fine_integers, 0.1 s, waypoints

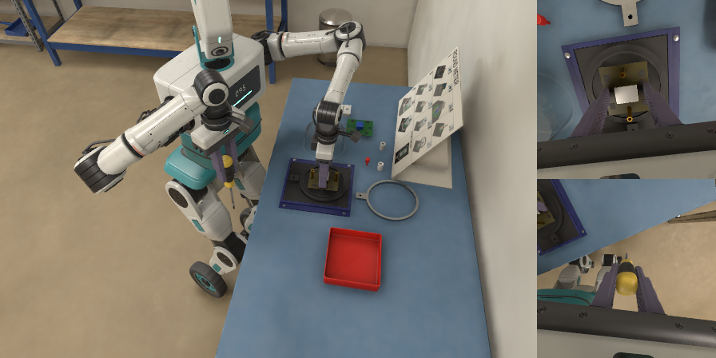R 320 -270 288, 0 1 -100, -11 -99 -1, 29. L 430 41 55, 0 0 -100, 41 -91 0, 61. Base. Camera 852 -764 1057, -42 52 -75, 81 59 -5
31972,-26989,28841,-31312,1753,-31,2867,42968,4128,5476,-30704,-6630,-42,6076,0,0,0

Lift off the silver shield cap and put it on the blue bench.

31968,-27021,28830,-31324,1603,-38,0,42973,4144,5533,-30686,-6629,7,2076,-1,0,3
